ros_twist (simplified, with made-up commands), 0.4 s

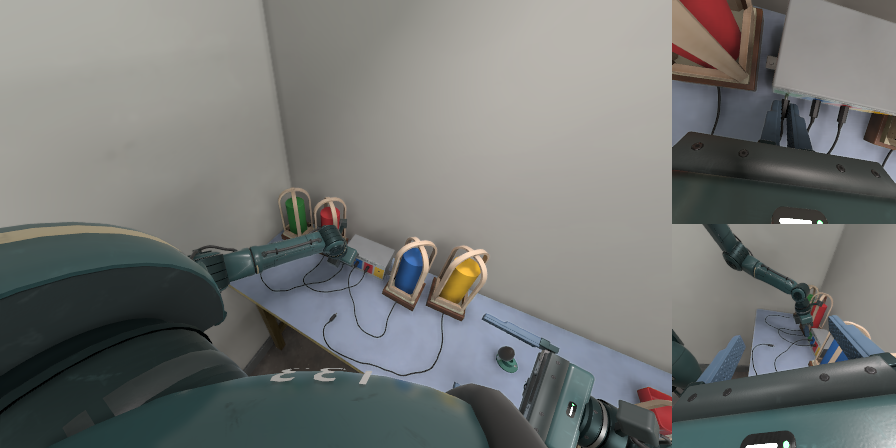R 331 -85 274, 14 99 -7, 90 -10 43, 110. L 543 277 54, 44 1 -90, 1 -100 0, 9. Base. Head 31 42. Camera 101 43 674, 64 39 -67, 52 -85 0

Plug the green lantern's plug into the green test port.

right_twist: {linear: {x: 0.000, y: 0.000, z: 0.000}, angular: {x: 0.00, y: 0.00, z: 0.00}}
right_gripper: {position: 0.110}
left_twist: {linear: {x: 0.023, y: 0.001, z: 0.001}, angular: {x: 0.00, y: 0.00, z: 0.00}}
left_gripper: {position: 0.000}
cmd_vel: {linear: {x: 0.000, y: 0.000}, angular: {z: 0.000}}
head: {pan: 0.00, tilt: 0.00}
